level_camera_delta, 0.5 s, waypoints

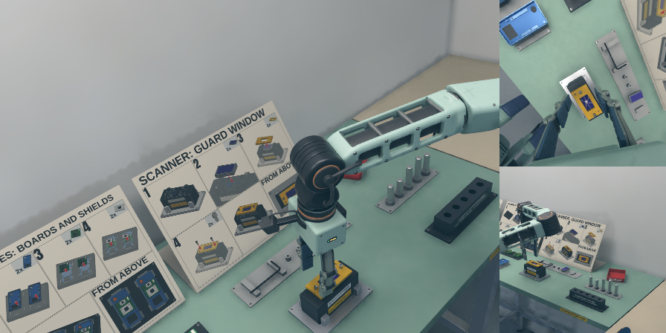R 19 673 568, -7 99 9, -41 -11 90, 57. Camera 793, -9 57 81, 99 16 0

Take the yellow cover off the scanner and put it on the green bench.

R520493514511593544551
